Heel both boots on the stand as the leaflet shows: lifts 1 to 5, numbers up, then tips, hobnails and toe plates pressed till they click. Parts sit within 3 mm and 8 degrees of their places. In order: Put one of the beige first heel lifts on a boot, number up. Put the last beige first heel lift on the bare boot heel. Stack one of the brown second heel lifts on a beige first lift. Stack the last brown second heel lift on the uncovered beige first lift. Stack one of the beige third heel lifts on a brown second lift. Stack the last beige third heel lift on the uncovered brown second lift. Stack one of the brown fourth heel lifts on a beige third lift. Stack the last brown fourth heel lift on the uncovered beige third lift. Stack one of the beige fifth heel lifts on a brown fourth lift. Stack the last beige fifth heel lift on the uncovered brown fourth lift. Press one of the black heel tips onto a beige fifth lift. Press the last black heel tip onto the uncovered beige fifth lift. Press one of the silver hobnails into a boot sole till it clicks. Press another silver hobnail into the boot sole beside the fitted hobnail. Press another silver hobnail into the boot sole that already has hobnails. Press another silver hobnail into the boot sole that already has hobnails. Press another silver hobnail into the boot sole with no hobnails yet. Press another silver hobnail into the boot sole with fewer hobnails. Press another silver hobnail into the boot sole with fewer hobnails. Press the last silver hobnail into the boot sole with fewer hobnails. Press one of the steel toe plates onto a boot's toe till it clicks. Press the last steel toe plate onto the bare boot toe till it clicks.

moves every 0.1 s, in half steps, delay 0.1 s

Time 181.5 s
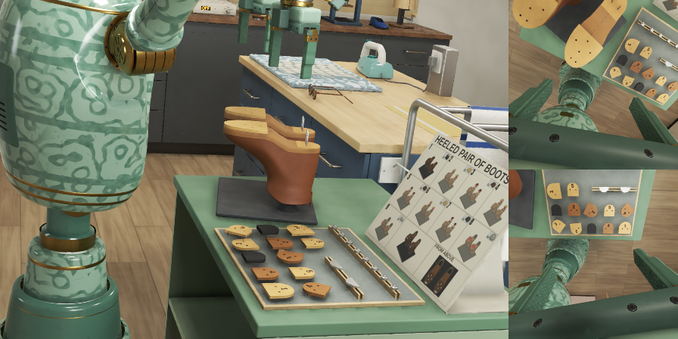C517 R525575663500600500549500413110e483516604 L507575739500600500549500413110e455527788

hold
B500498498
B500493494
R500500497 B499487488
B498480482
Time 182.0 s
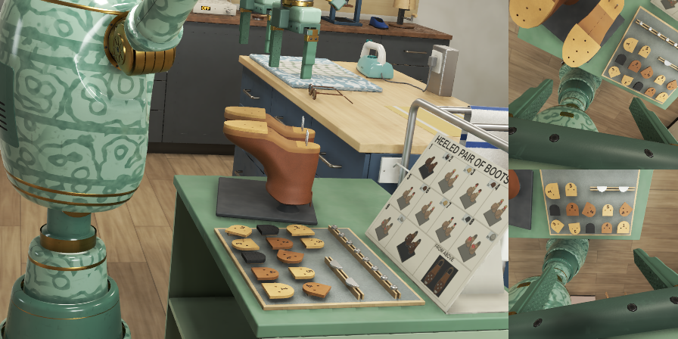C517 R525575659500600499547499412110e483516600 L509575735500600500547500412110e458527785

B498474477
L499498496 B498468472
B497463468
B497459464
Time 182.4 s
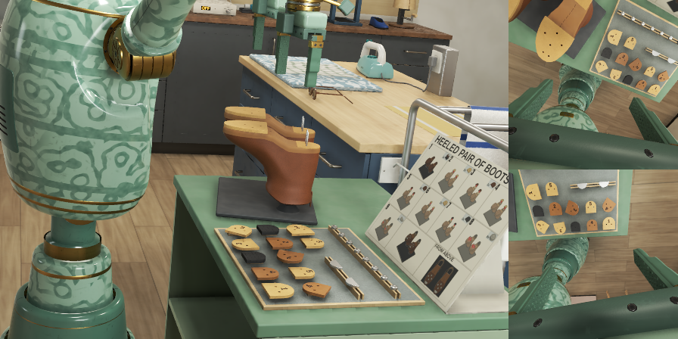C517 R527575637500600500540500408110e479516582 L518575713500600500539500408110e471527768

B496457461
B496454460
B496452459
B496452458
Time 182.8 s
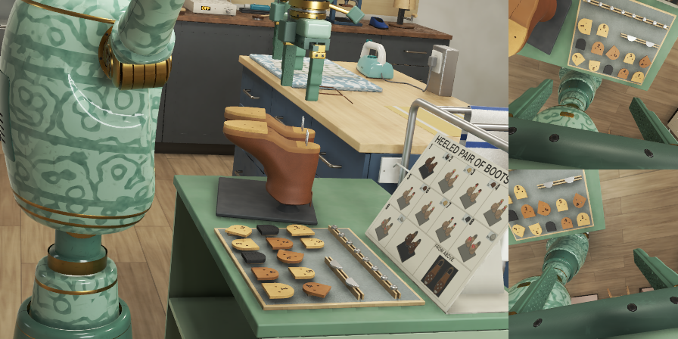C517 R526575605500600500528500404110e472516556 L526574682500600500528500404110e486527742

B496454459
B496456460
B496458463
B497462467
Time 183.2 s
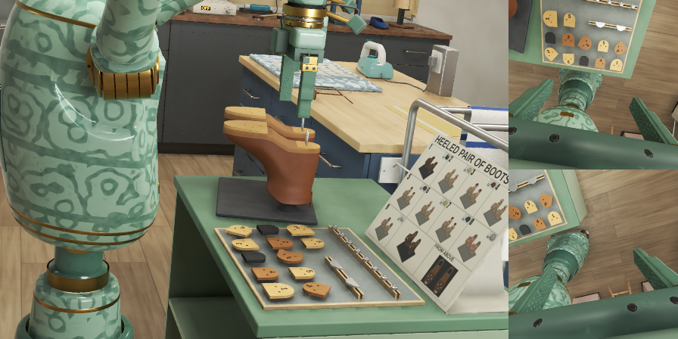C517 R521575573500600500516500401110e462516532 L530575650500600500516500401110e498527714

B498467471
B498472475
B498477480
B499484486
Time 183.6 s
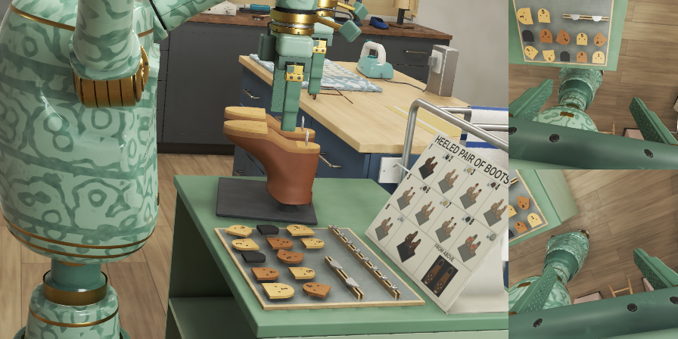C517 R516575553500600500509500400110e454516517 L531575629500600500508500400110e504527696

B500492493
hold
hold
hold
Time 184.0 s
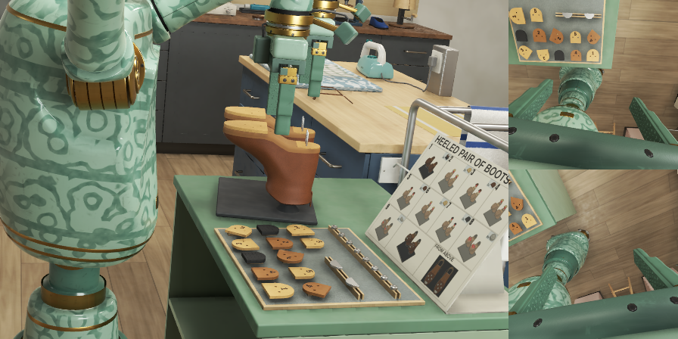C517 R515575551500600500508500400110e452516515 L531575626500600500507500400110e505527693

hold
hold
hold
hold
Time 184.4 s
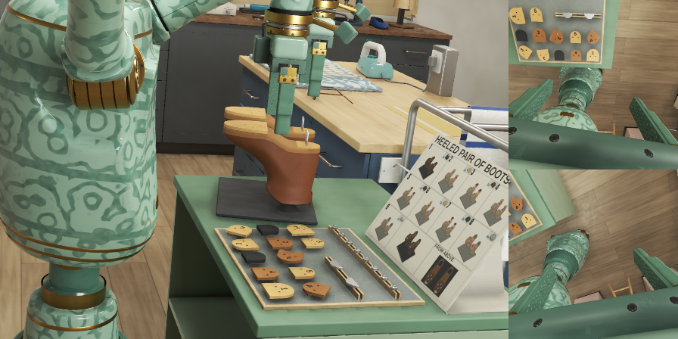C517 R515575550500600500508500400110e453516515 L531575626500600500507500400110e505527693

hold
L498500497498498501500
L495500494495496504500
L493500490491494504500e499498506
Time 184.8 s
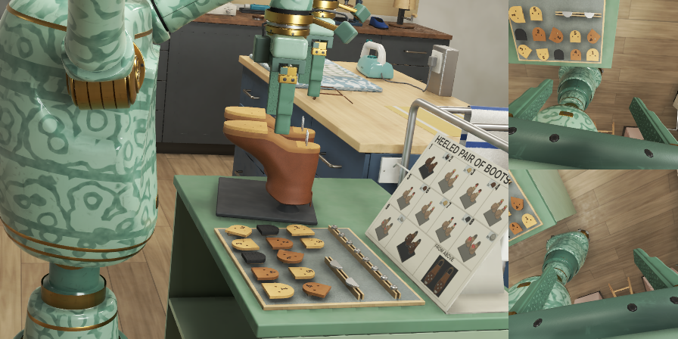C517 R515575551500600500508500400110e453516515 L531575625499600498508498400110e505527693

L489500486488490507500e498496507
L484498479484486509500e500500507
L481498472481484512500e503504510
L479496466477480515500e504506512
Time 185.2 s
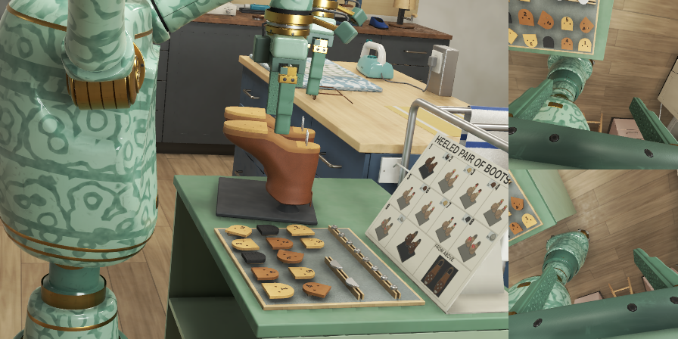C517 R515575551500600500508500400110e453516515 L528575621493599487518488402110e505527695

L476492463473476521500e502506516
L474486459471470525500e502506519
L473476455470464530500e501506522
L471468449465460537500e503506523
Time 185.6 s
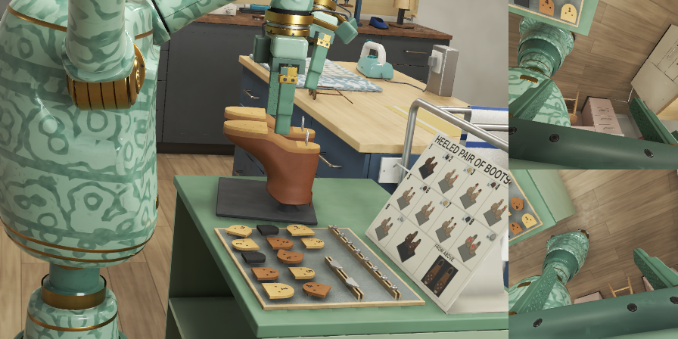C517 R515575551500600500508500400110e452516515 L522572612481591464543474413110e506528698

L474460447464456542500e503508523
L480450447463452551500e504510525
L486438448464446558500e503510528
L496426452465442567500e502510529
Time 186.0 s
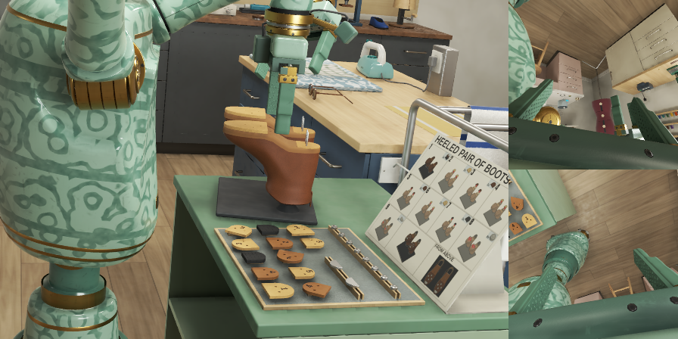C517 R515575551500600500508500400110e453516515 L518561600471568433579478443110e506529703

L510418457463440576500e502512529
L527412467463438584500e502512529
L546412478465438592500e501514532
L563416490466436601500e501516532
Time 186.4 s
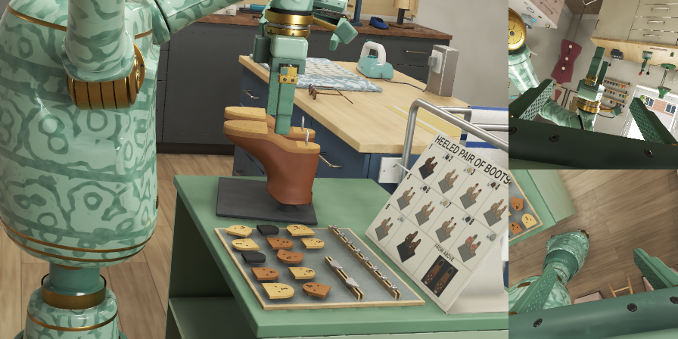C517 R515575551500600500508500400110e453516515 L523542592478530407595527486110e506531709

L581428504467438605500e501518532
L595442518467438611500e499514531
L607462534466438617500
L613486549465438620500
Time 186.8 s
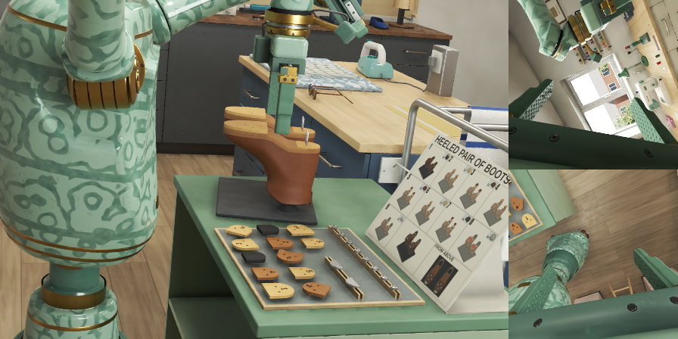C517 R515575551500600500508500400110e453516515 L543530596512501401544589506110e505534715

L613514565465440620500
L605540575465440620500
L597560587467438618500
L580578598468436613500
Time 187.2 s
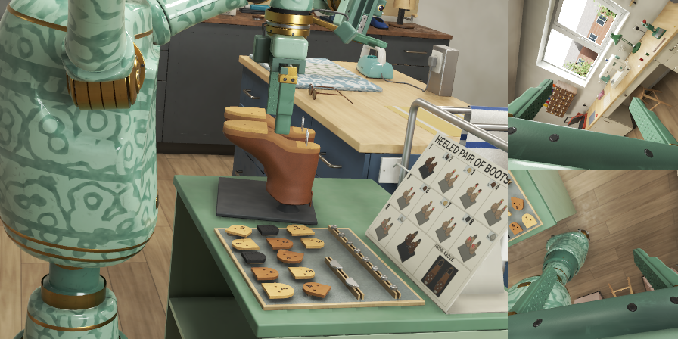C517 R515575551500600500508500400110e452516515 L567537612553507416458589481110e504536722

L559594606470434609500
L538604609472434605500e490512533
L513606609476434601500e489510531
L490606608482436595500e486504528
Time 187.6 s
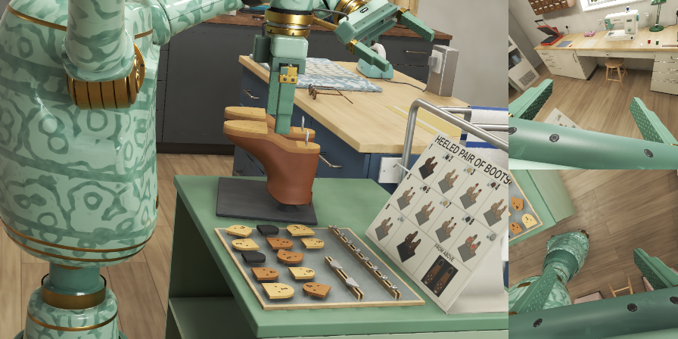C517 R515575551500600500508500400110e453516515 L575558635569543442429529436110e502539730

L471604610487436588500e485504529
L458594613494436580500e483502528
L448580610502440572500e484500525
L441566608506444564500e484502525
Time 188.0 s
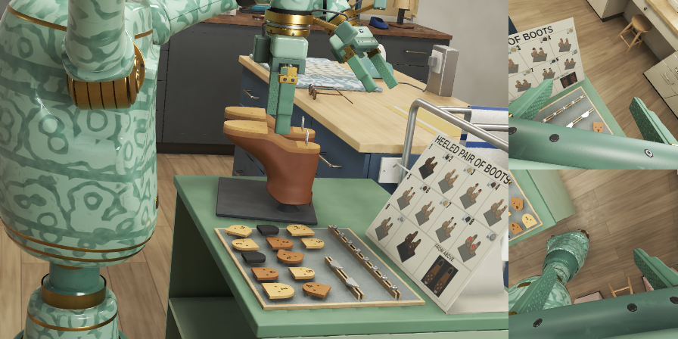C517 R515575551500600500508500400110e453516515 L567579659554578468461488408110e498540737

L438552600508450557500e481502527
L436540591510456550500e483502523
L439530582511462544500e483500521
L443522571510468540500e485498517
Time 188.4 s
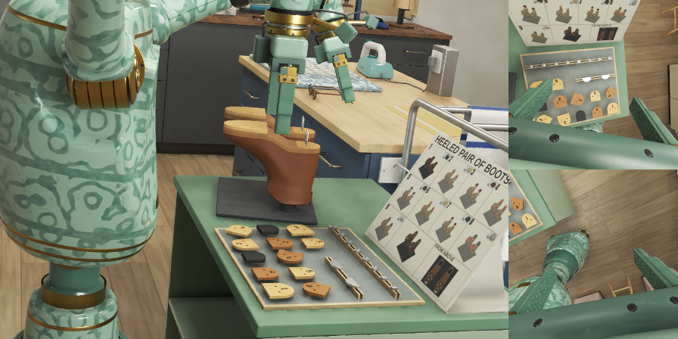C517 R515575551500600500508500400110e453516515 L554589679529595487500486401110e494541743

L448516560511474534500e488502514
L452512552510478530500e488502514
L458508544508480524500e490504513
L467504535507484520500e492500509
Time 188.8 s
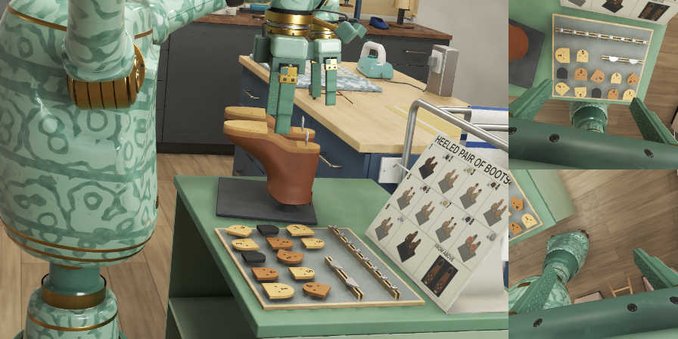C517 R515575551500600500508500400110e453516515 L544592690509600496520494402110e491542746

L473502528507490515500e495502506
L480500520506492511500e495498504
L487500510503494508500e498500501
L494500505
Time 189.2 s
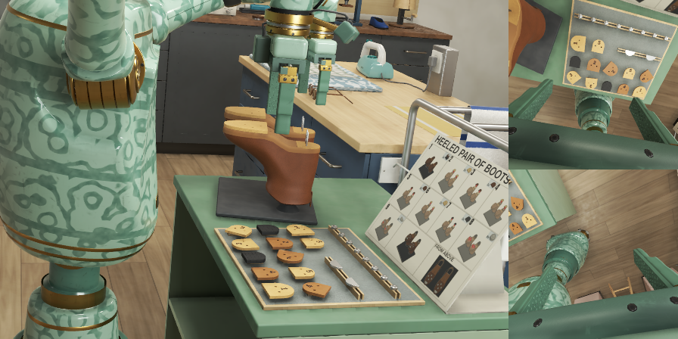C517 R515575551500600500508500400110e453516515 L539592695500600500526500404110e490542747

hold
hold
L500500500500502500500
L501514504500510500500
L503534508500520500461
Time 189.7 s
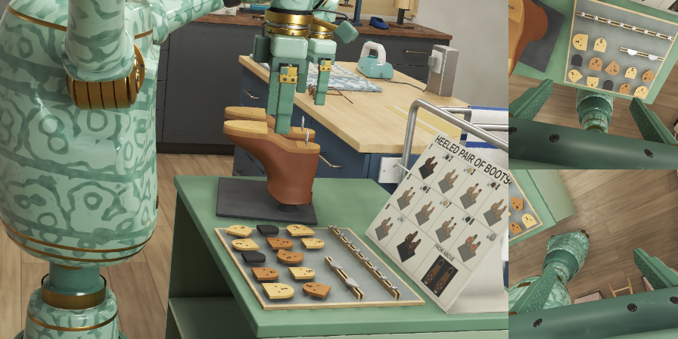C517 R515575551500600500508500400110e453516515 L539593695500600500525500403110e490543748

L504554512500530500500
L505568516500538500500
L506582518500546500500
L507592520499552498500
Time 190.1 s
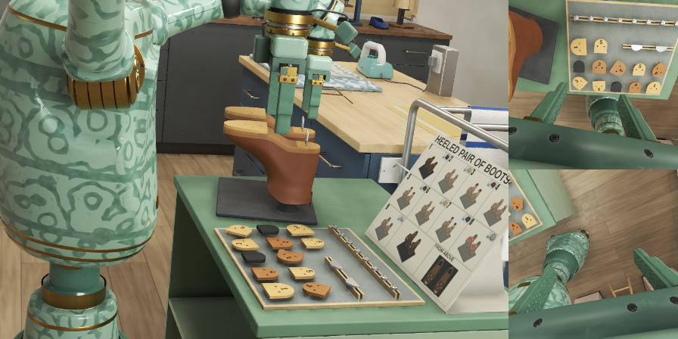C517 R515575551500600500508500400110e453516515 L540605698500600500500500400071e491554750

L507596520499554498500
L507594520500554500500
L507594522500554500500
L509594521499554498500
